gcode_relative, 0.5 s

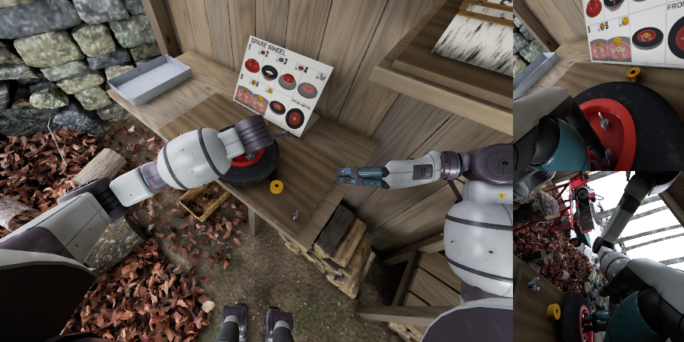R 450 -260 1051, 52 51 -69, -43 85 30, 119, tips 21 -14 152, 30 130 154, 6 130 155. L 594 76 923, 0 1 -100, -90 -44 0, 0, tips 21 -44 153, 25 -72 155, 9 -54 93. Base. Head 5 56. Camera 111 5 1527, 56 5 -83, 9 -100 0

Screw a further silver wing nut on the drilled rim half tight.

T2 G91 G1 X0.4 Y-1.4 Z-0.5 A0.7 B0.0 C-52.5 S0.0
